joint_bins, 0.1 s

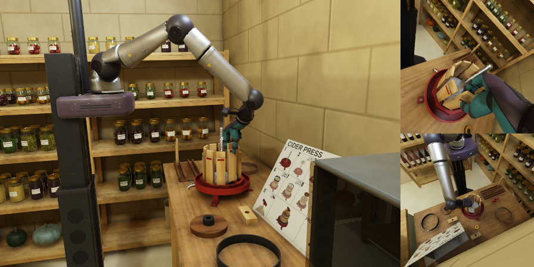R joints 35 72 20 67 9 69 -138, 533 -132 215, 0 0 -100, -31 95 0, 11, tips 15 32 124, 24 58 125, 7 59 125, -10 41 62, -22 39 57. Torso joints 963. Base. Camera 199 -1204 515, 19 96 -20, 98 -20 -3

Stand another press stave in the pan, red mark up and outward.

128 128 128 130 128 125 126 0 128 128 128 128 128 128 128 128 128 128 128 128 128 128 128 128 128 128 128
